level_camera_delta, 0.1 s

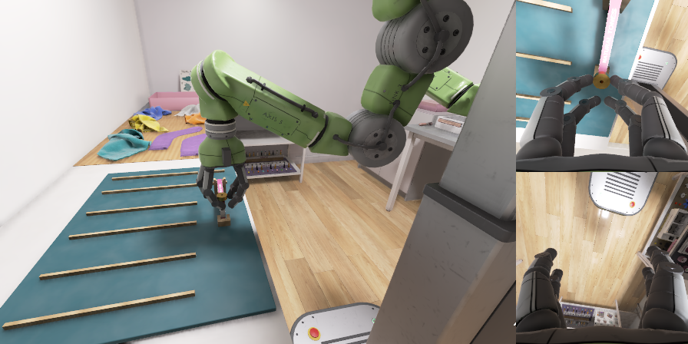R 386 234 738, 0 100 0, -89 0 -46, 126, tips 18 -74 147, 18 74 147, -18 74 147, -18 -74 147. L -71 286 444, 0 100 0, 93 0 36, 22, tips 19 18 147, 18 -20 146, -18 -9 147, -18 11 146. Base. Camera 370, 1 44 90, 100 -2 0

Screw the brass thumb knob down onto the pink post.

R500500500 L500500500500500500501t500501500i500500500m500505500r500496500 B500500500
